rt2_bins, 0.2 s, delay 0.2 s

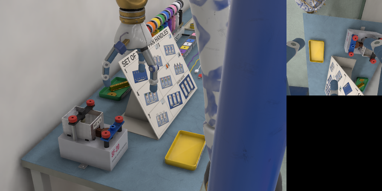R 486 -50 328, -1 -1 -100, 97 24 -1, 119, tips 0 -67 147, 58 33 147, -58 33 147. Base. Camera -199 324 714, 75 -44 -49, -50 -86 0

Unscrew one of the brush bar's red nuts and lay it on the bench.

0 157 150 127 128 128 114 41 128 128 128 128 128 128 128 128 128 128 128 128
